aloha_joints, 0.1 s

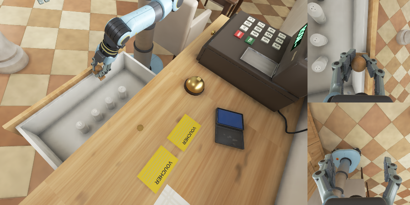R joints 29 0 86 0 -115 0, 515 -240 260, 0 0 -100, 0 -100 0, 104. L joints 22 2 72 22 -75 0, 571 188 151, 32 -32 -89, -1 -94 34, 20. Torso joints 594. Camera 797 598 702, -44 -20 -88, -62 77 13
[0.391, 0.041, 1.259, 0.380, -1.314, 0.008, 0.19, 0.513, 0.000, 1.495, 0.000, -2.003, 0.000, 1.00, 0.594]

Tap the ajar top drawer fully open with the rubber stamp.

[0.394, -0.025, 1.216, 0.430, -1.263, 0.016, 0.00, 0.514, 0.003, 1.492, 0.004, -2.001, 0.000, 1.00, 0.594]
